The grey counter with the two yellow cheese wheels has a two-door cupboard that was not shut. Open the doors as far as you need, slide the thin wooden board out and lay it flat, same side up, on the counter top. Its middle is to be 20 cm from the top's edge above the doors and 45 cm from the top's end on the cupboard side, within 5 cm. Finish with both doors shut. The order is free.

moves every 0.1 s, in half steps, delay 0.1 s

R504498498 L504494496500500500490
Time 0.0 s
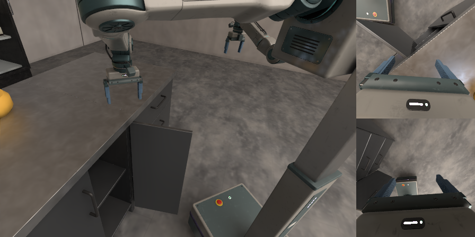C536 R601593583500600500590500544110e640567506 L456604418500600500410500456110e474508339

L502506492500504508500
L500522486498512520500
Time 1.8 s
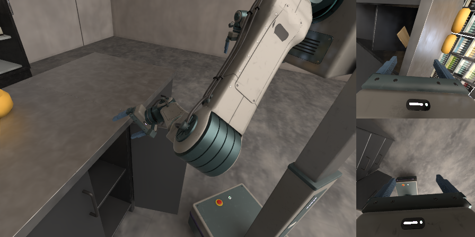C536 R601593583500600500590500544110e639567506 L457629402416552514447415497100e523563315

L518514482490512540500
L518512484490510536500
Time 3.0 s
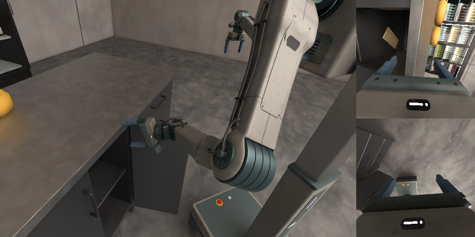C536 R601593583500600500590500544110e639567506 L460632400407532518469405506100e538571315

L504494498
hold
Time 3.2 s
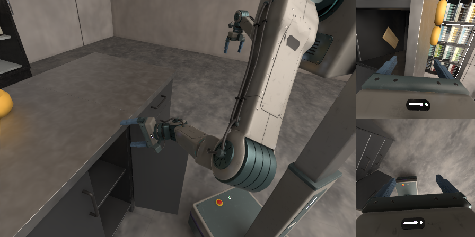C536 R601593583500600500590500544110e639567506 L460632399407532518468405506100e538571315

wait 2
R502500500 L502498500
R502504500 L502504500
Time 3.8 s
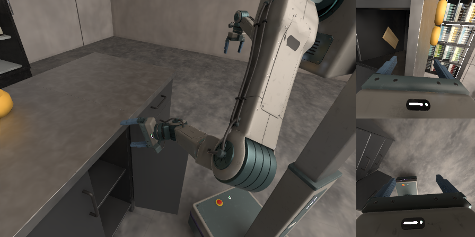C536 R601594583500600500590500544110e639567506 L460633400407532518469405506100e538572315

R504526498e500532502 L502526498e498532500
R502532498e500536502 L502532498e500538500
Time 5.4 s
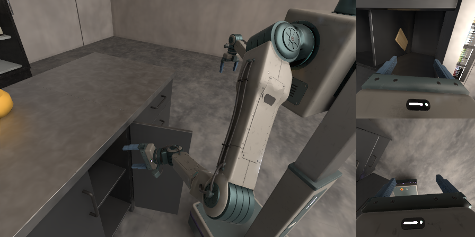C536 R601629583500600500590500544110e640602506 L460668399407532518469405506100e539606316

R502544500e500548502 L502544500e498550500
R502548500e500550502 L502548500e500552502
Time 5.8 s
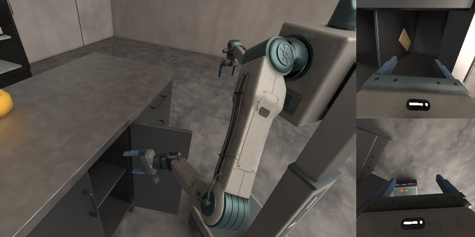C536 R601638583500600500590500544110e639611506 L460677399407532518469405506100e539616316

R504548498e500550500 L502548498e500552502
R504548498e500550500 L502546500e500552502
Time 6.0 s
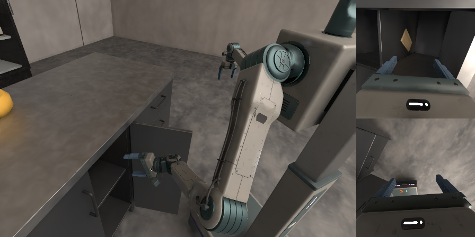C536 R601643583500600500590500544110e640615506 L460682399407532518469405506100e539620316

R502546500e500548502 L502544500e498550500
R502548500e500548502 L502546500e500552502
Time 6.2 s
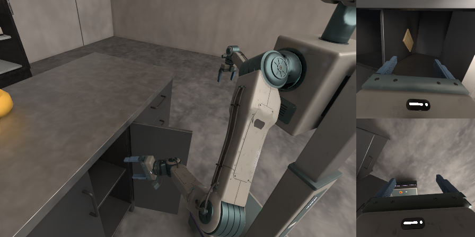C536 R601647583500600500590500544110e640620506 L460686399407532518469405506100e539625316

R502548500e500548502 L502548500e500552502
R502546498e500548502 L502546500e500550502
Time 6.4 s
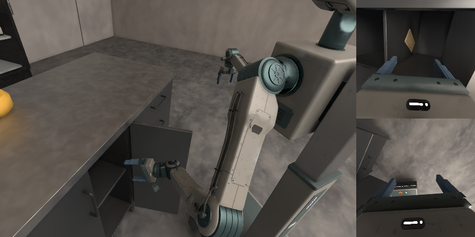C536 R601652583500600500590500544110e640624506 L460691399407532518469405506100e539629316

R502548498e500548500 L502546498e500550502
R502546498e500548500 L502546498e500550502
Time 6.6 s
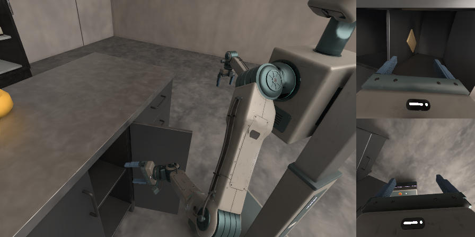C536 R601656583500600500590500544110e640629506 L460695399407532518469405506100e539634316

R502544500e500548502 L502544498e500550500
R502544500e500548502 L502544500e498550500
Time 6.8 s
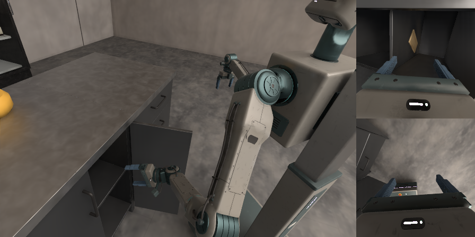C536 R601661583500600500590500544110e640633506 L460700399407532518469405506100e539638316

R502546500e500548502 L502546500e498552502
R502548498e500550500 L502548500e500552502
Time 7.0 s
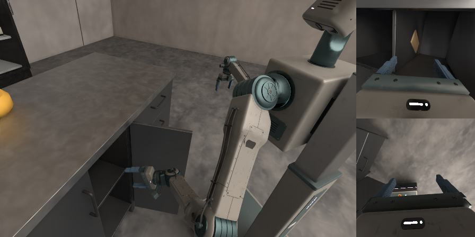C536 R601665583500600500590500544110e640638506 L460704399407532518469405506100e539643315

R502550498e500550500 L502550500e502554502
R502548500e500550500 L502548500e500552502
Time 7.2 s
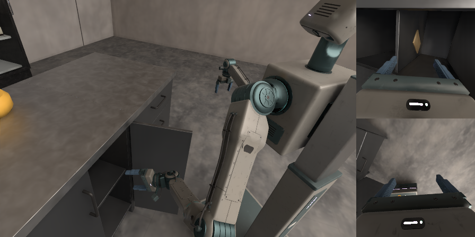C536 R601670583500600500590500544110e640643506 L460709399407532518469405506100e539647316

R502548500e500550502 L500546498e500552502
R502548500e500548502 L500546498e498550500
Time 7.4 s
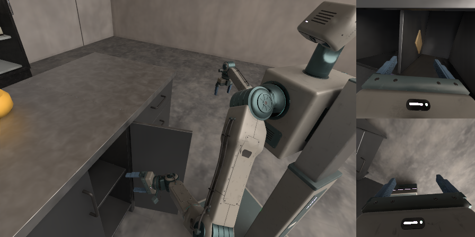C536 R601674583500600500590500544110e640647506 L460713399407532518469405506100e539652316

R502548498e500550500 L502546498e500550502
R502548498e500548500 L502548500e502552502
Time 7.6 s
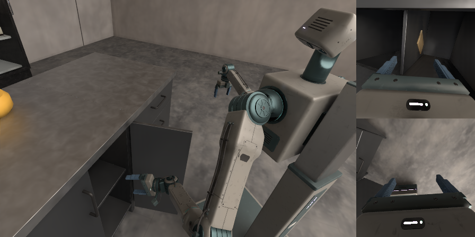C536 R601679583500600500590500544110e640652506 L460718399407532518469405506100e539656315

R502544500e500548500 L502544500e500550502
R502544500e500548502 L502544500e498550500
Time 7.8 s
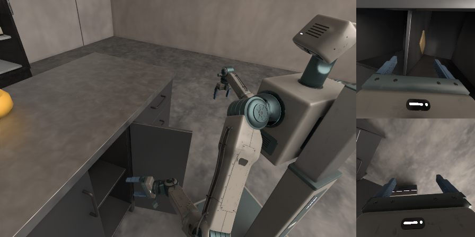C536 R601683583500600500590500544110e640656506 L460722399407532518469405506100e539661316

R502542500e498548502 L502542500e496548498
R502538498e498548502 L502538500e494546496
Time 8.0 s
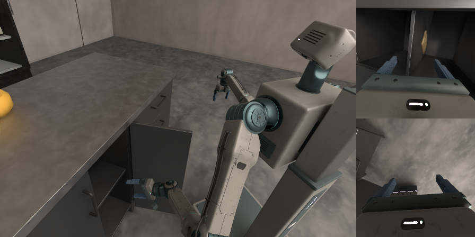C536 R601688583500600500590500544110e640661506 L460726399407532518469405506100e539665315

R502530500e498540502 L500530500e494538498
R500524500e498528502 L500522498e496528498
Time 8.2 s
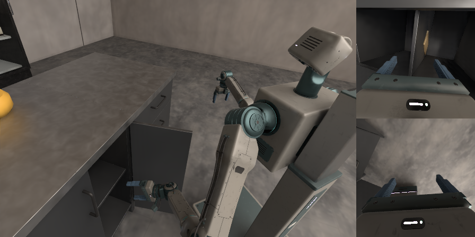C536 R601691583500600500590500544110e639665506 L460730400407532518469405506100e538669315

R500516500e500516500 L500514498e500518500
hold
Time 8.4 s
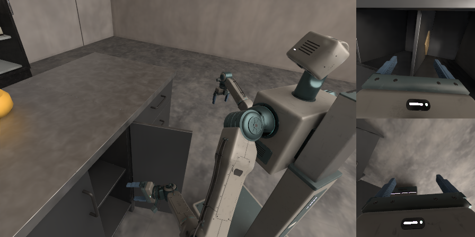C536 R601692583500600500590500544110e639666506 L460731399407532518468405506100e538671315

L502502500
hold
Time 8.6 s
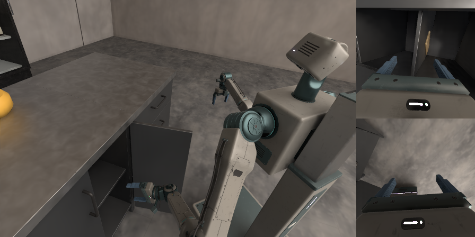C536 R601693583500600500590500544110e639667506 L460732399407532518469405506100e538671315

hold
hold
L480488504
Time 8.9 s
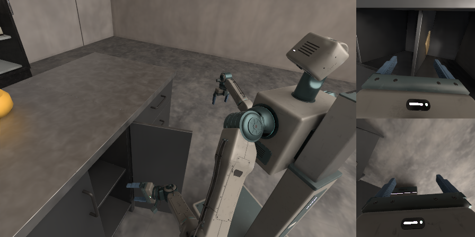C536 R601693583500600500590500544110e639667506 L460732399407532518469405506100e538671315

L456478510500498502500
L424464521
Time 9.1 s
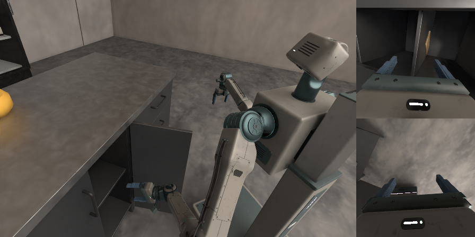C536 R601693583500600500590500544110e639667506 L458731400407532518469405506100e535670316

L404458527500496502500
L392452531
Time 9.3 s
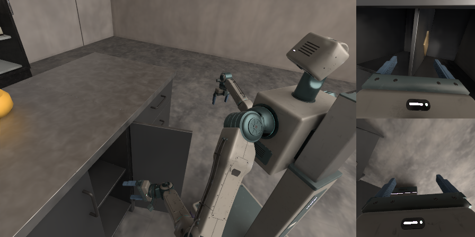C536 R601693583500600500590500544110e639667506 L451728402407531517469405505100e527668318

L388452531500496504500
L384456529
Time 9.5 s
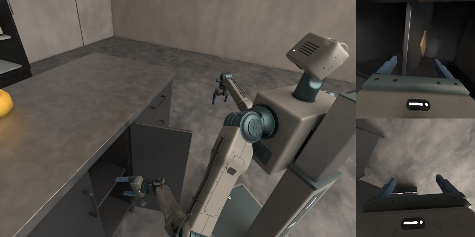C536 R601693583500600500590500544110e639667506 L441724405406531516470405505100e519666321

L382460531500496504500
L380468529500498504500
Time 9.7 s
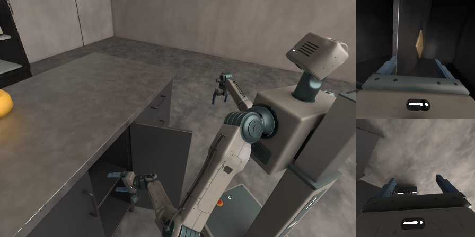C536 R601693583500600500590500544110e639667506 L430720407406530515471404505100e512665325

L380474529500498504500
L380480529502498504500
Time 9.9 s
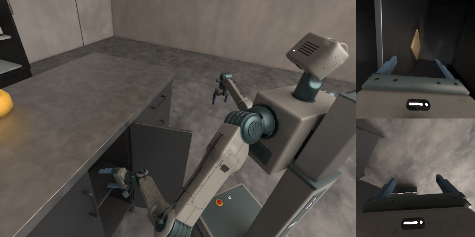C536 R601693583500600500590500544110e639667506 L419718410405529514472404505100e507665330

L380482529
L378486527502500504500
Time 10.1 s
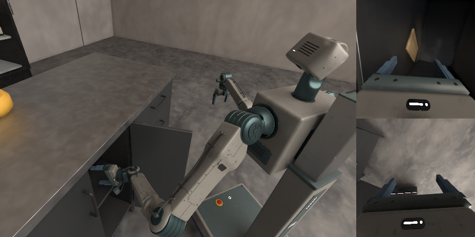C536 R601693583500600500590500544110e639667506 L407716413405527514473404504100e504667337

L378488527
L380492527502500502500
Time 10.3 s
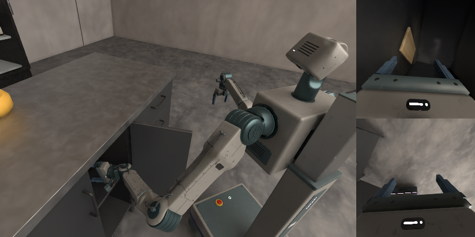C536 R601693583500600500590500544110e639667506 L396715415404526514474403503100e501668344

L382494527502500502500
L388500525
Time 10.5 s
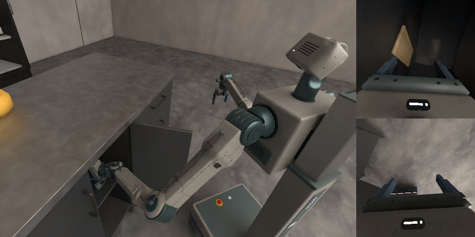C536 R601693583500600500590500544110e639667506 L385715418404526514475403503100e498670353

L398508521500500500500
L412516519498498498500
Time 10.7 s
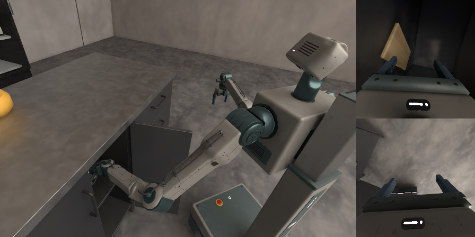C536 R601693583500600500590500544110e639667506 L374715420404525514475403502100e494670364

L422520519498498494500
L440522516498500490500
